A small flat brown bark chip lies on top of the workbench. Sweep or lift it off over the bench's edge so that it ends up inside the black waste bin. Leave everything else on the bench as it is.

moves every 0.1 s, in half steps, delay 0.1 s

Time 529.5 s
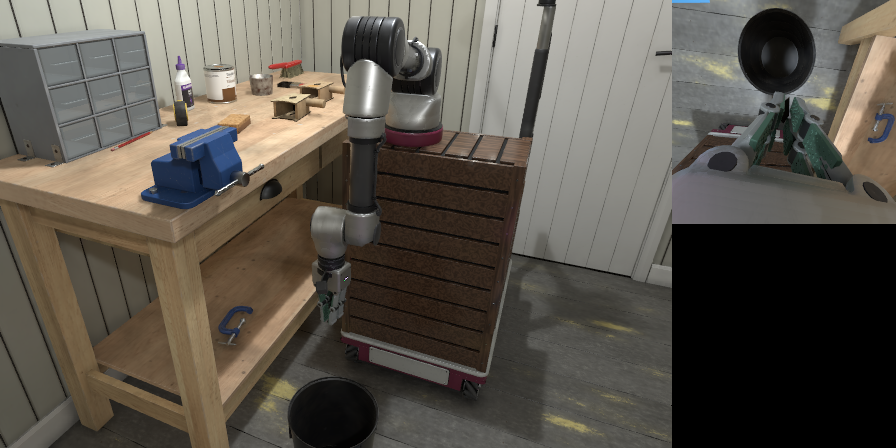C528 R498689481500600501417500555011

R503608472
R504608473
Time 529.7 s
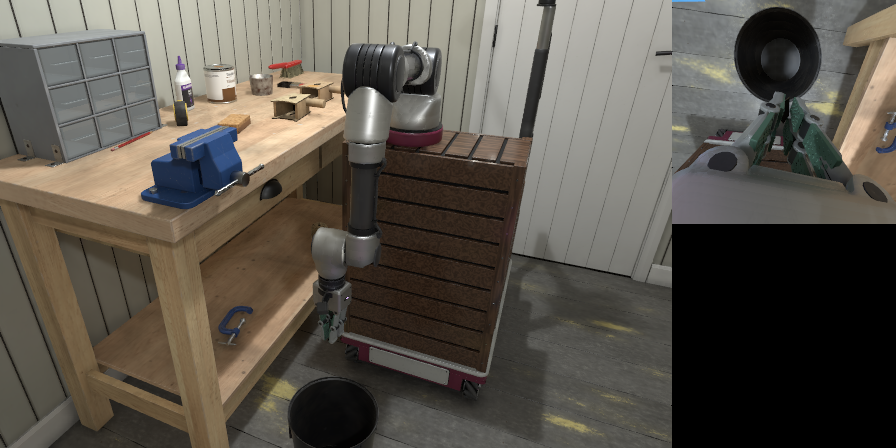C528 R499701477500600501417500555011

R504608476
R503608479
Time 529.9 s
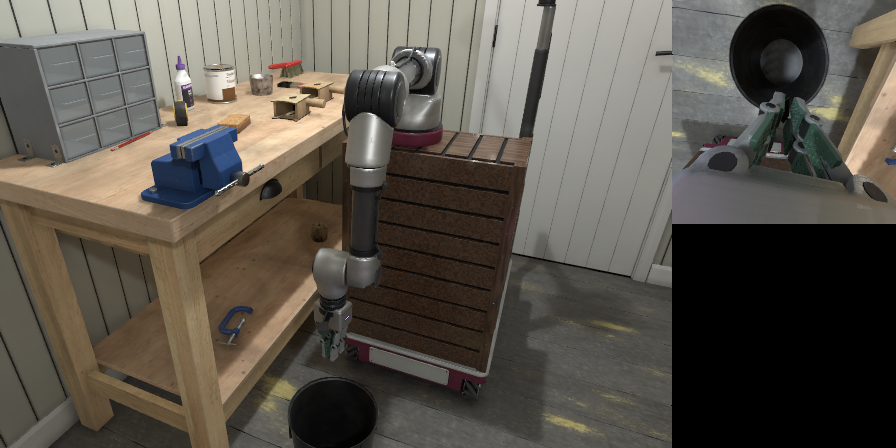C528 R499713475500600501417500555011

R501610483
R500610486
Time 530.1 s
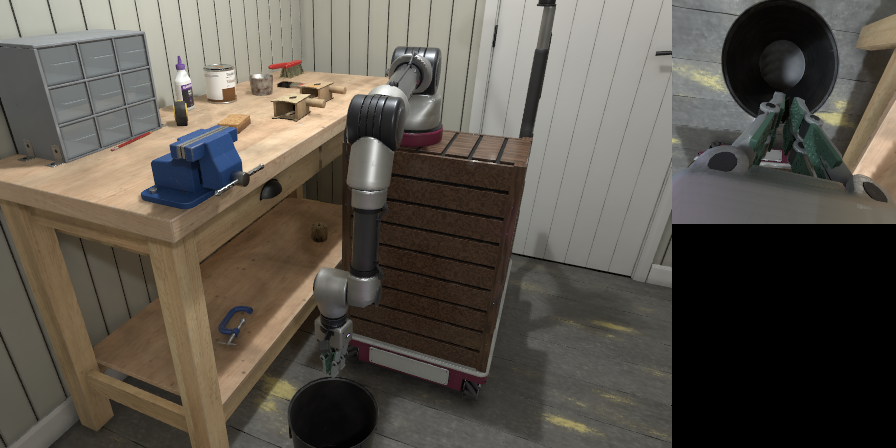C528 R500724472500600501417500555011

R501608487
R502602492
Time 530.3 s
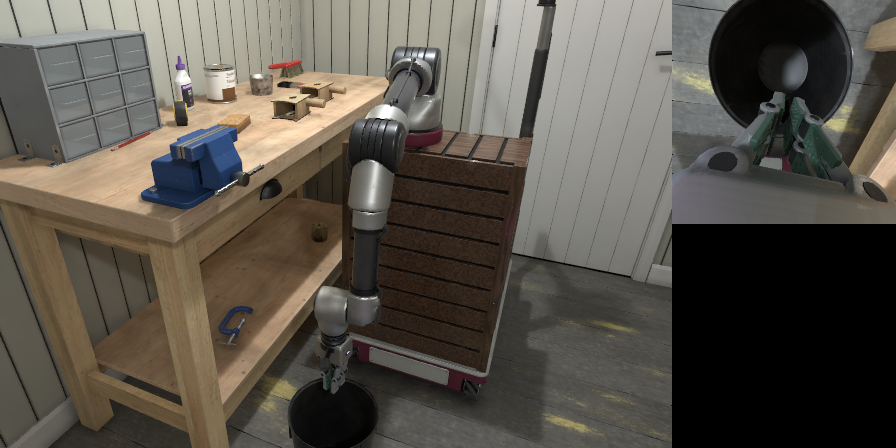C528 R500736471500600501417500555011

R500588496
R499568498
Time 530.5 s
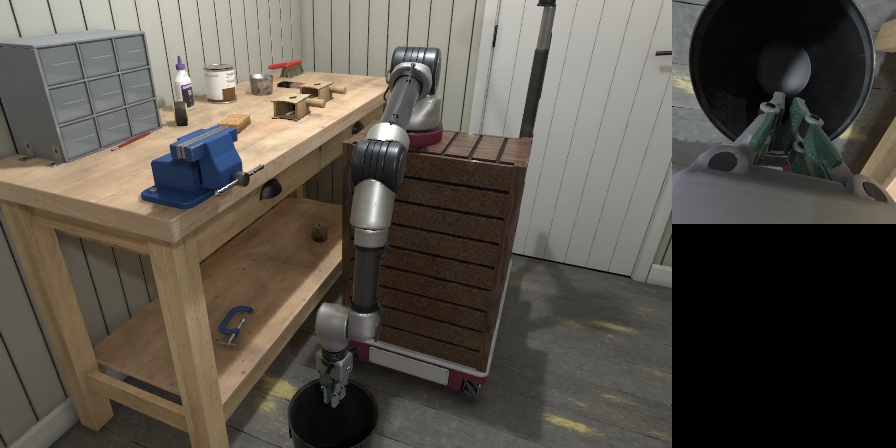C528 R500747470500600501417500555011

R500540500
R501516502
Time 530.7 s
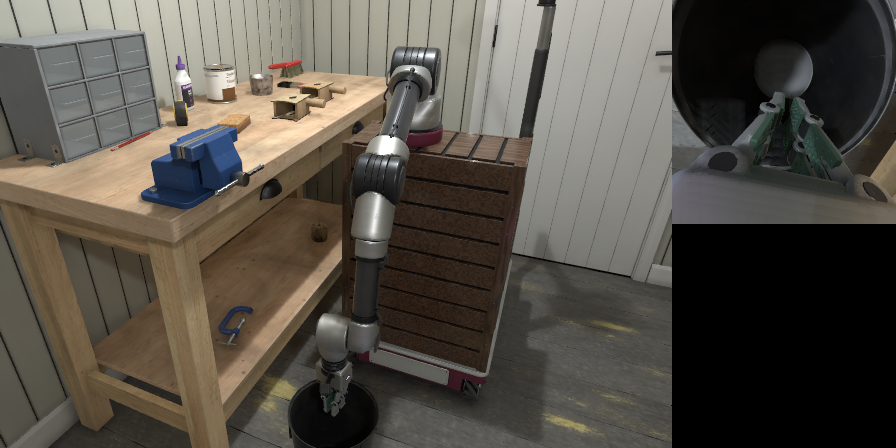C528 R500755470500600501417500555011

hold
hold
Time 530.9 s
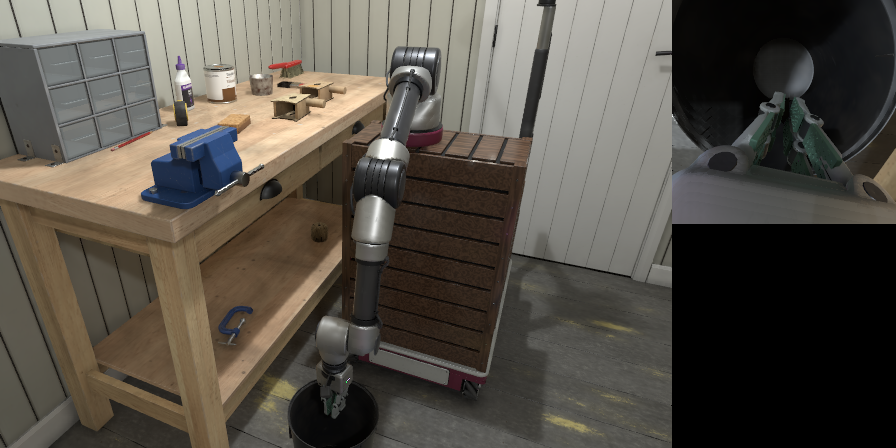C528 R500755470500600501417500555011

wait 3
R497498499
R496498498
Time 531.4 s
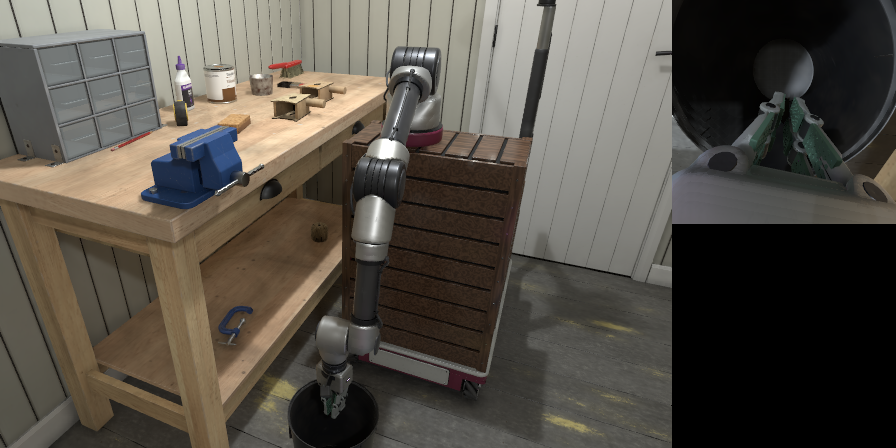C528 R500755470500600500417500555011

hold
hold
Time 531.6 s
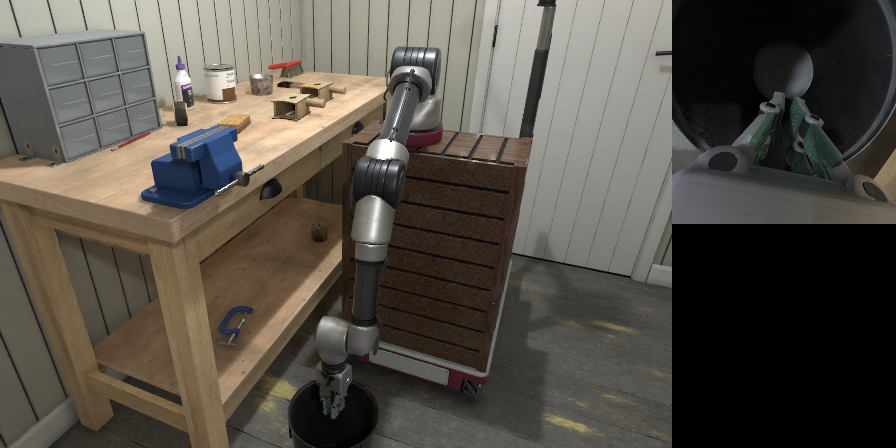C528 R499755470500600500417500555011

hold
R501496502500500500524
hold
R500496500
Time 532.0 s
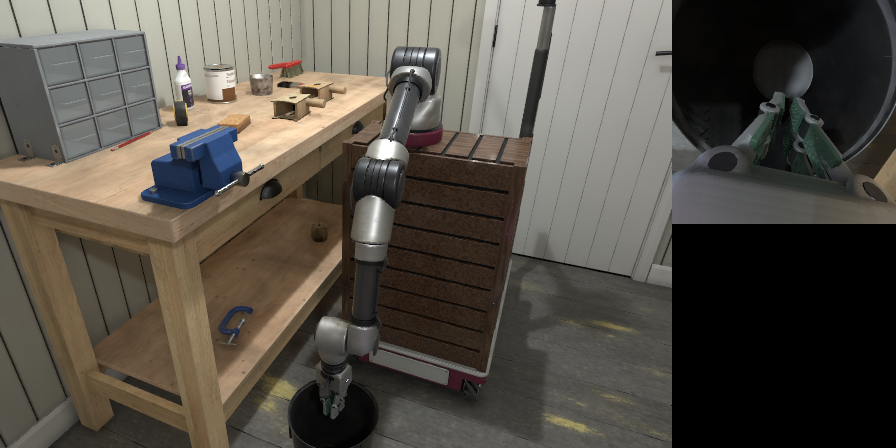C528 R499755470500600500417500555011

hold
hold
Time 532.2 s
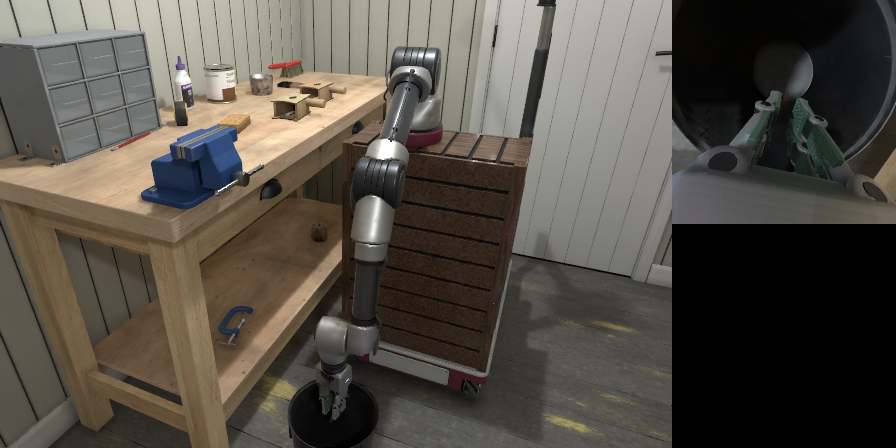C528 R499755470500600500417500555035

hold
R500486500500500500531
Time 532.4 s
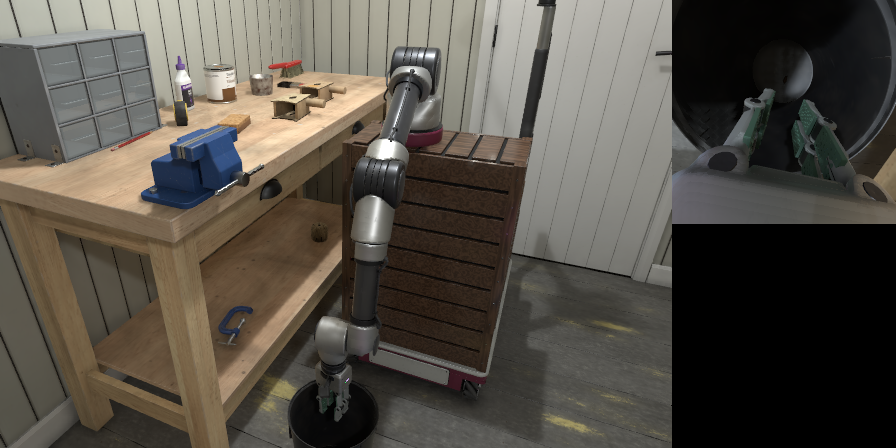C528 R499755470500600500417500555035

R501464502
R500438500500500500540
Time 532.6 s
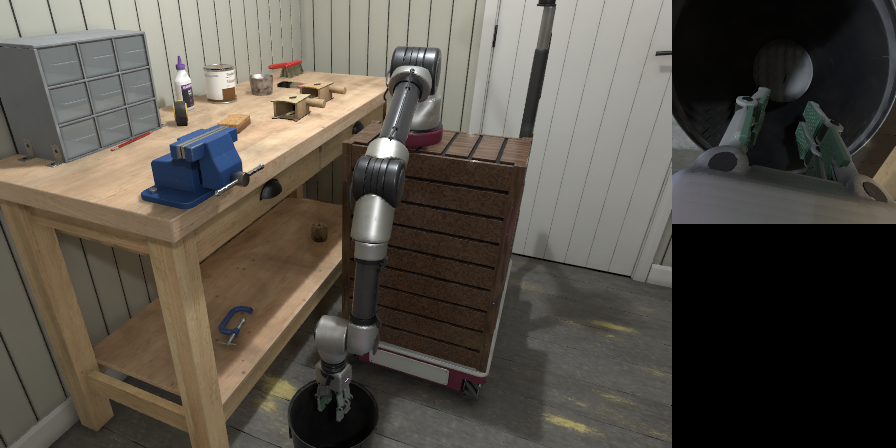C528 R499753470500600500417500555058

R501414502500500500531
R502398499500500500534
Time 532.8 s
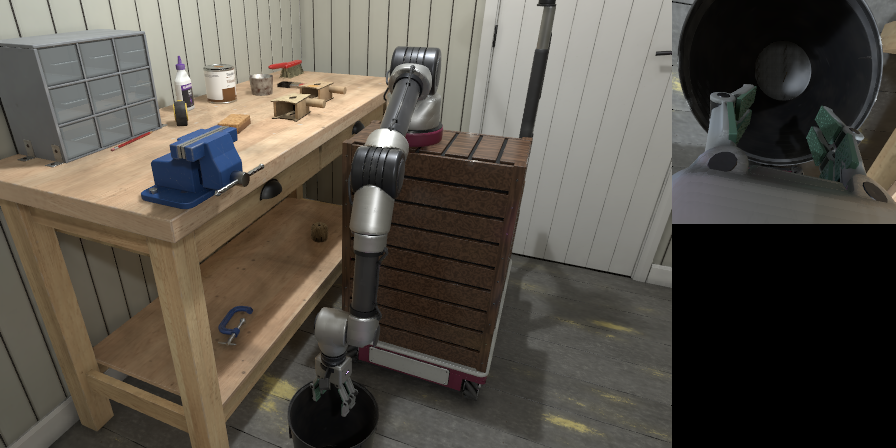C528 R499746470500600500417500555089

R502390499
R501392502
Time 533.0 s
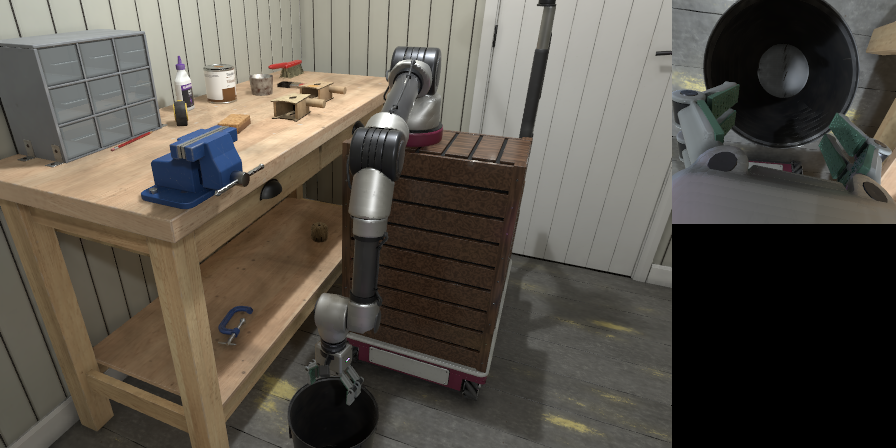C528 R499735470500600499417500556112

R501398502
R501414502
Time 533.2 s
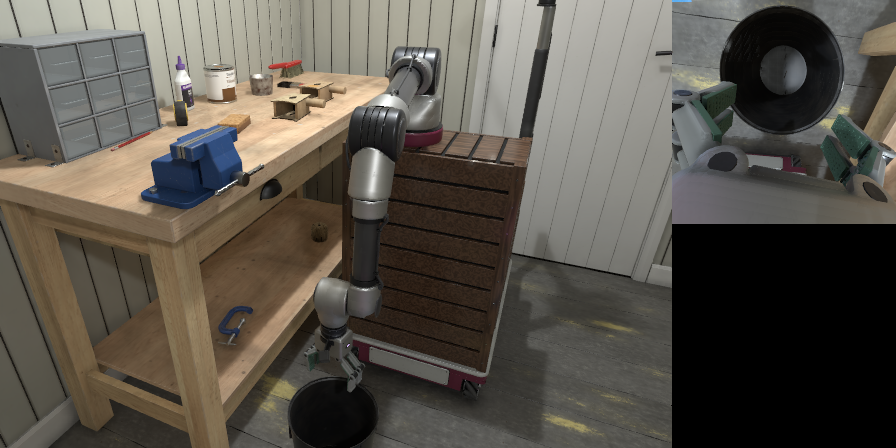C528 R499724470500600499417500556112

R500434500
R500458500
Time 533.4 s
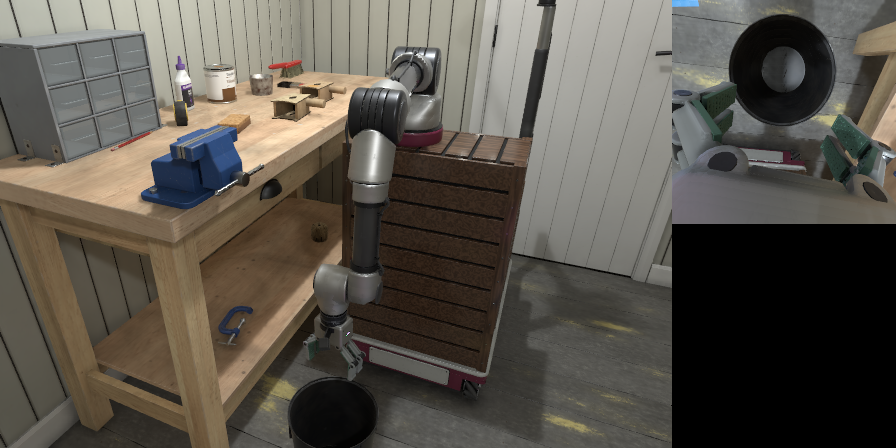C528 R499716470500600499417500556112

hold
R501494502
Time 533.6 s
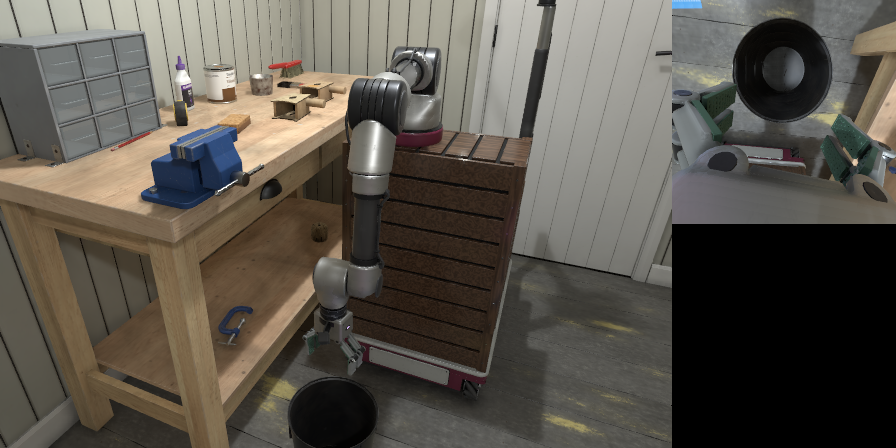C528 R499713470500600500417500556112

hold
hold
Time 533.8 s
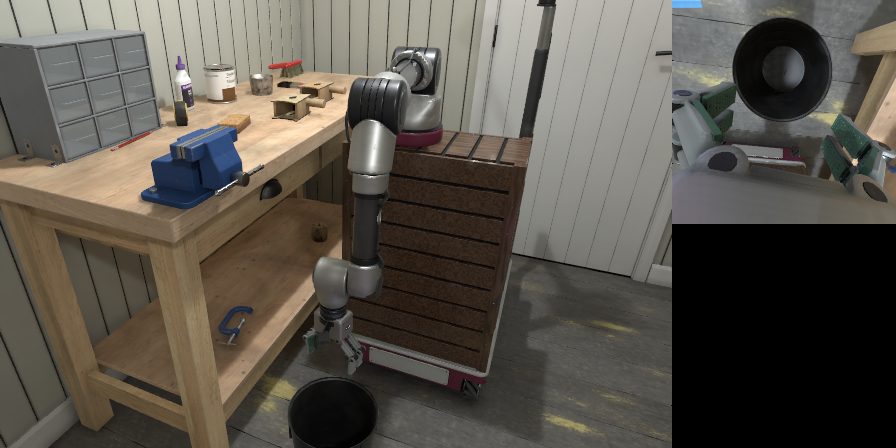C528 R499713470500600500417500555112

hold
hold
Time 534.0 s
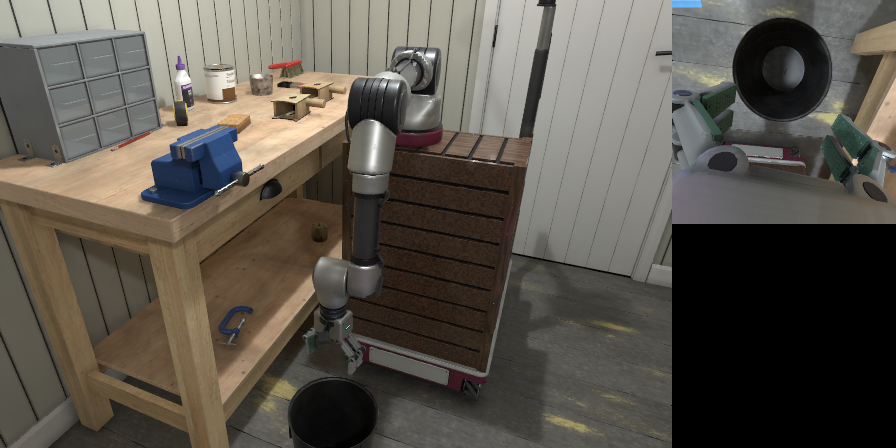C528 R499713470500600500417500555112

hold
hold
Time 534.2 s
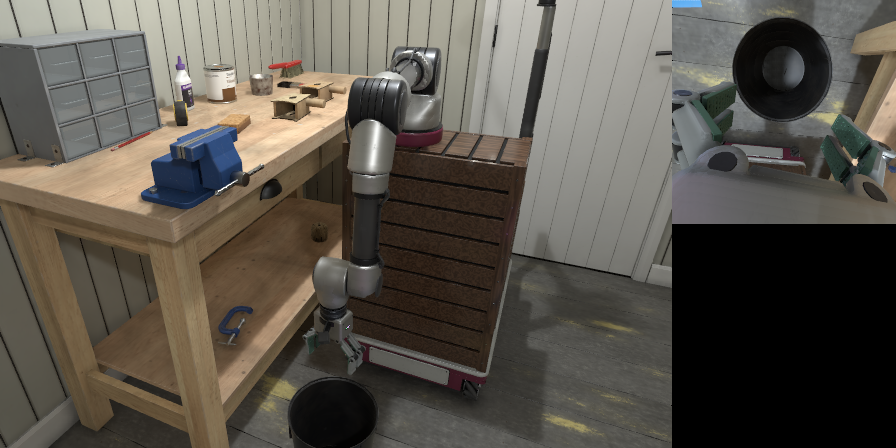C528 R499713470500600500417500555112

hold
hold
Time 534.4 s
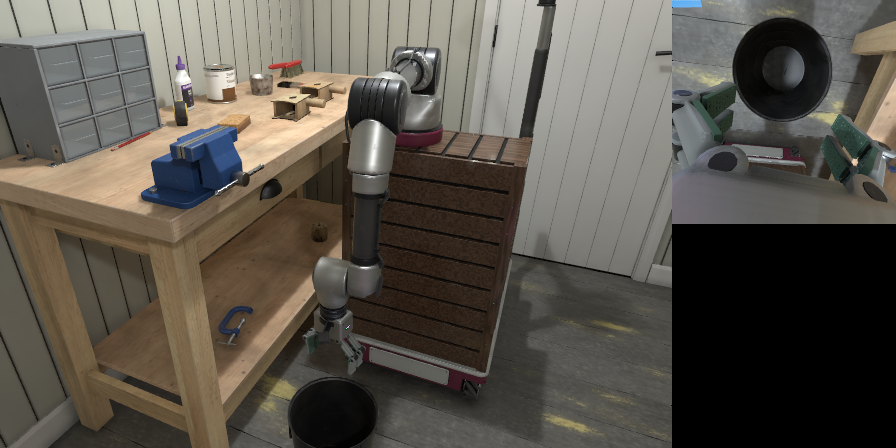C528 R499713470500600500417500555112

done
